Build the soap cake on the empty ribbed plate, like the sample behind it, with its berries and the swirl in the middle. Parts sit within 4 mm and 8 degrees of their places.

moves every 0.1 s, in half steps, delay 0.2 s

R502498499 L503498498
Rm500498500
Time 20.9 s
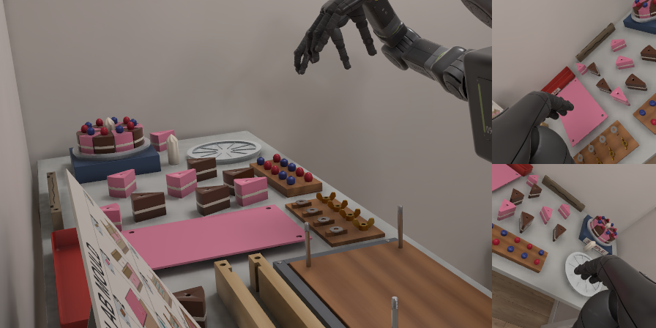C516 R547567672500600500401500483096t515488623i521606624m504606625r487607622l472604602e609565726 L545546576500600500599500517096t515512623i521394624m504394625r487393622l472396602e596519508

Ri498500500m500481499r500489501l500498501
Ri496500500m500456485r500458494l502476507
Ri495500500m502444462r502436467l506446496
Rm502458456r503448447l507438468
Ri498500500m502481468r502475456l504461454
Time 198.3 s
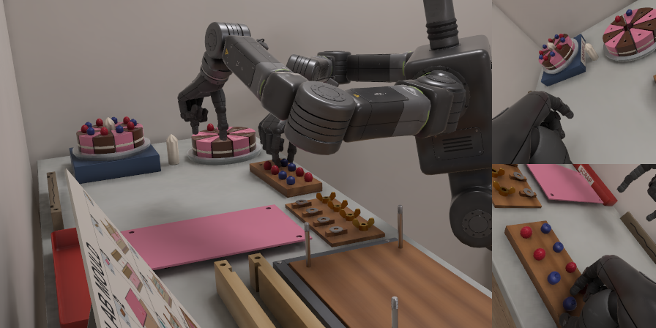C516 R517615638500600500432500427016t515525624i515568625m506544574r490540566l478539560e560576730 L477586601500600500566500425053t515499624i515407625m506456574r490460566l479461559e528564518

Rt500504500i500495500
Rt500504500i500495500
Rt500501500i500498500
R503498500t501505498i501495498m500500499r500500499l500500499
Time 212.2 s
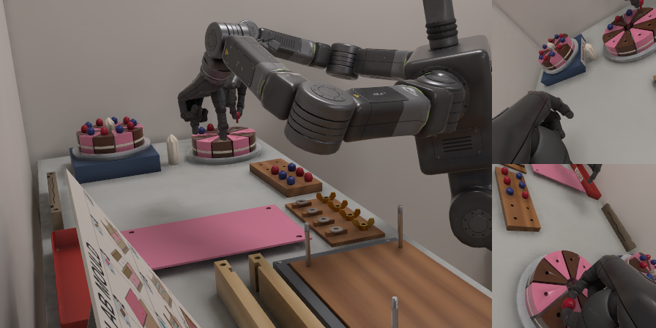C516 R489598703500600499454499411006t515532624i516559625m507545562r490543556l478542551e570574739 L477586602500600500566500425053t515499624i515407625m506456574r490460566l479461559e528564518

hold
R503498500
hold
R503504500
R502512499
R502518499
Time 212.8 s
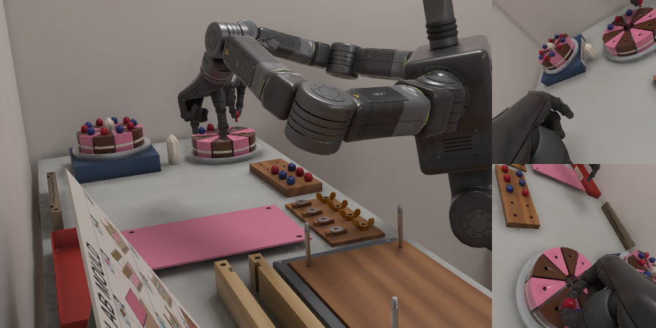C516 R489598704500600500454500411006t515532624i516559625m507545562r490543556l478542551e569573739 L477586601500600500566500425053t515499624i515407625m506456574r490460566l479461559e528564518

R502518499
R503516500
R503512500
R503510500
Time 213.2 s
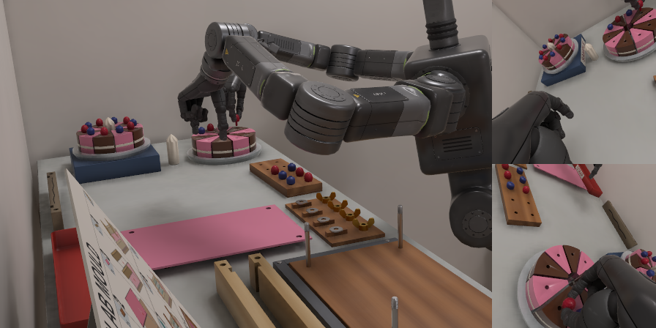C516 R489601704500600500454500411006t515532624i516559625m507545562r490543556l478542551e570575739 L477586602500600500566500425053t515499624i515407625m506456574r490460566l479461559e528564518

R503508500
R503506500
hold
hold
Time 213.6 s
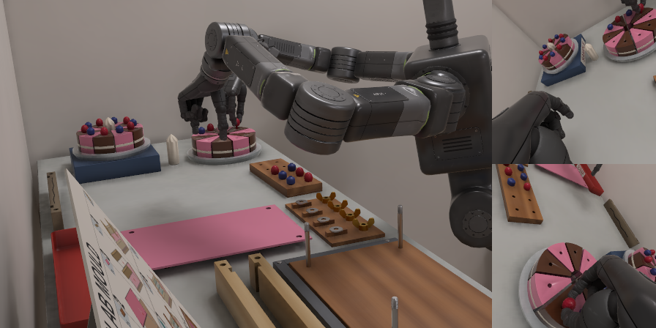C516 R489603704500600500454500411006t515532624i516559625m507545562r490543556l478542551e570576740 L477586602500600500566500425053t515499624i515407625m506456574r490460566l479461559e528564518

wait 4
R503498498
hold
hold
hold
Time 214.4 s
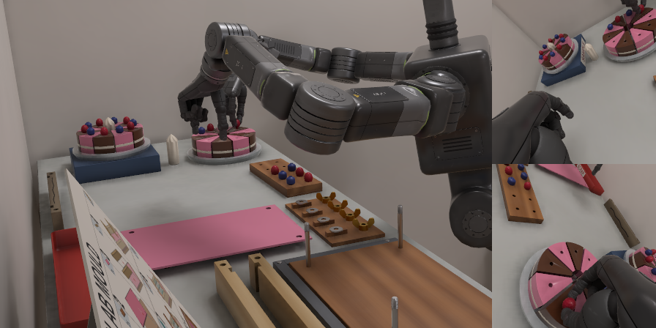C516 R489604704500600500454500411006t515532624i516559625m507545562r490543556l478542551e570577740 L477586602500600500566500425053t515499624i515407625m506456574r490460566l479461559e528564518

R501502502
R503506500
R503508500
R503504500t501508498i501493498
Rt500503499i500497499
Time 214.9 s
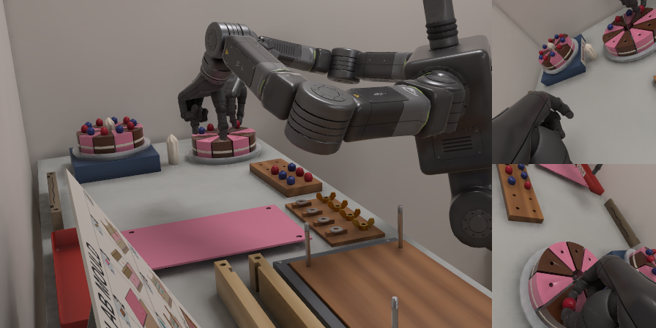C516 R489605704500600500454500411006t515532624i516559625m507545562r490543556l478542551e570577740 L477586602500600500566500425053t515499624i515407625m506456574r490460566l479461559e528564518

Rt500499500i500501500
Ri500501500
Rt500498500i500502500
Rt500498500i500502500
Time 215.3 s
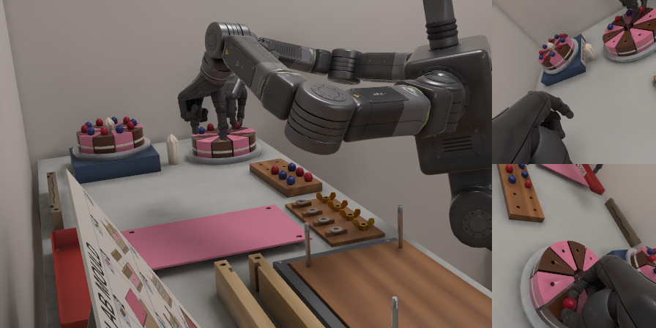C516 R489605704500600500454500411007t515531624i516560625m507545562r490543556l478542551e570578740 L477586602500600500566500425053t515499624i515407625m506456574r490460566l479461559e528564518

Rt500494500i500507500m500500502r500499502l500499501
Rt500495500m500497504r500497503
Rt500498500i499505500m499500507r500498506l500499504
Rm499500506r500499504l501497505
Rm500500506r500500503l501498506
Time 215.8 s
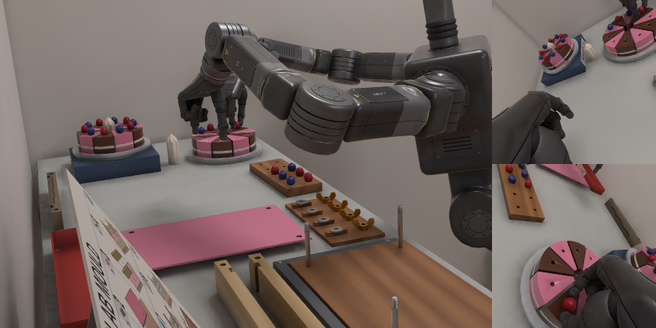C516 R489605704500600500454500411015t515526624i516567625m507544564r490541557l478541551e570578740 L477586602500600500566500425053t515499624i515407625m506456574r490460566l479461559e528564518

Rm500500502r500500502l500500503
Rm500500502r500500502l500501503
Rt500499500m500500502r500500502l501500502
Rm500500502r500500502l501500502
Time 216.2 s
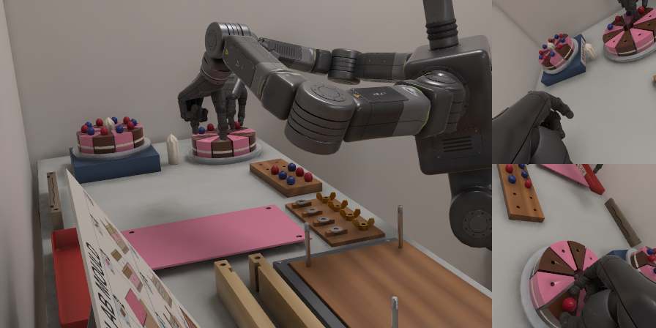C516 R489605704500600500454500411015t515526624i515569625m507543571r490540562l478539557e570578740 L477586602500600500566500425053t515499624i515407625m506456574r490460566l479461559e528564518

R503488500m500500502r500500502e497488500
R503476498m500500502r500500502
R506460488
R510456470
R520464436
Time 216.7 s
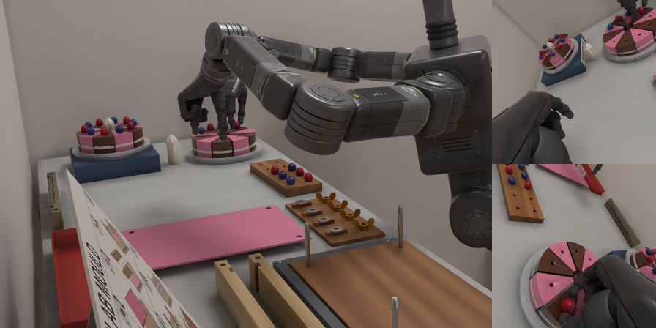C516 R489604704500600500454500411016t515525624i515569625m506543573r490540565l479539559e570576740 L477586602500600500566500425053t515499624i515407625m506456574r490460566l479461559e528564518

R527482403
R535494377e487498490
R538498367e484496485
R539498364e476492478
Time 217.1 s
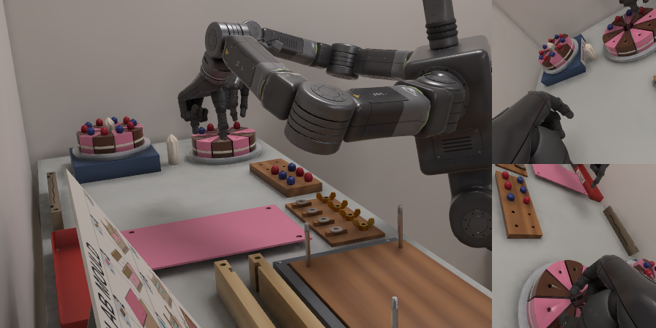C516 R492598693500600500454500411016t515525624i515569625m507543574r490540566l479539560e569574739 L477586602500600500566500425053t515499624i515407625m506456574r490460566l479461559e528564518

R539498364e470492470
R539498361
R539496364
R540502366
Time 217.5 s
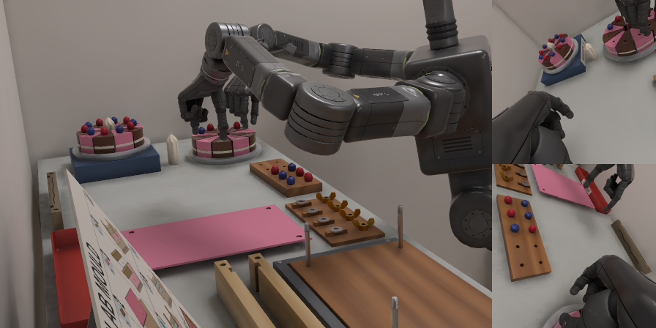C516 R499598667500600500454500411016t515525624i515569625m507543574r490540566l479539560e565572735 L477586601500600500566500425053t515499624i515407625m506456574r490460566l479461559e528564518

R540508366
R538528373e456496438
R533546391e463506443
R524550425e475514459
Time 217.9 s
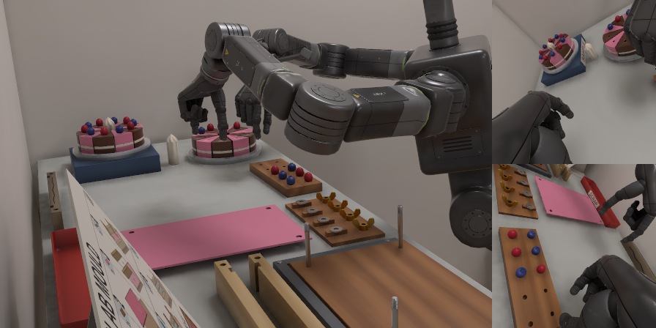C516 R506598641500600500454500411016t515525624i515569625m507543574r490540566l479539560e557571725 L477586601500600500566500425053t515499624i515407625m506456574r490460566l479461559e528564518

R515538456
R508518484
hold
hold
